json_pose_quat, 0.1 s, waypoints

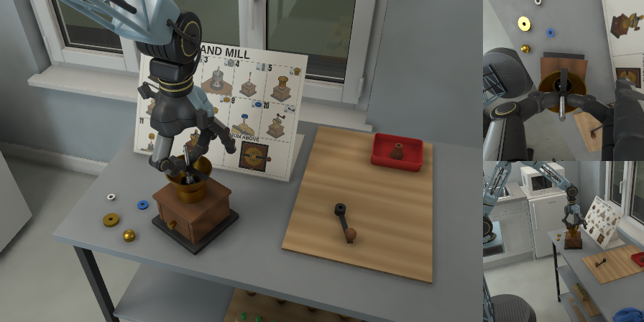R 698 3 171, 0 0 -100, 94 -35 0, 12, tips 0 -20 158, 30 103 174, 0 16 160, -30 95 176. Base. Camera 107 -351 769, 70 28 -66, 35 -94 -3
{"arm": {"position": [0.698, 0.003, 0.171], "rotation": [0.001, 0.820, 0.572, 0.002], "gripper": 0.012, "thumb": [0.000, -0.020, 0.158], "index": [0.030, 0.103, 0.174], "middle": [0.000, 0.016, 0.160], "ring": [-0.030, 0.095, 0.176]}, "base": [0.000, 0.000, 0.000]}

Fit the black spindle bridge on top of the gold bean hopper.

{"arm": {"position": [0.698, 0.003, 0.170], "rotation": [0.002, 0.823, 0.568, 0.002], "gripper": 0.017, "thumb": [0.000, -0.022, 0.158], "index": [0.030, 0.104, 0.173], "middle": [0.000, 0.019, 0.160], "ring": [-0.030, 0.097, 0.175]}}
